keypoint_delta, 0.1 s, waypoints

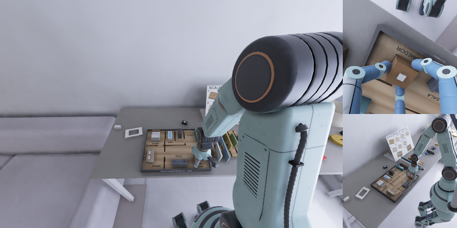R 157 650 298, 2 100 3, -100 2 -2, 42, tips 0 -25 146, 27 16 146, -26 16 146. Base. Camera 692, 0 69 72, 100 0 0

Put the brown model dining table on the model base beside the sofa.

R500502501485500499516500499t500504499i488498497m511497497 B500500500
